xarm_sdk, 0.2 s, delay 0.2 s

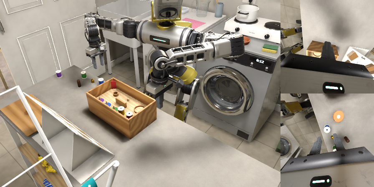R 257 -322 143, 1 0 -100, 98 -21 0, 39. L 472 197 202, 0 0 -100, 98 -20 1, 0. Base. Camera 1171 576 852, -67 -45 -59, -53 85 -5
right.set_servo_cartesian([257.0, -321.8, 143.4, 179.8, -0.3, 78.1])
right.set_gripper_position(303)
left.set_servo_cartesian([472.4, 196.5, 202.3, 179.7, 0.1, 78.3])
left.set_gripper_position(0)
base.move(0.0, 0.0, 0.0)

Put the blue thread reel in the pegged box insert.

right.set_servo_cartesian([253.8, -326.9, 84.4, 179.9, 0.0, 78.1])
left.set_servo_cartesian([472.9, 196.7, 202.0, 179.7, 0.0, 78.4])
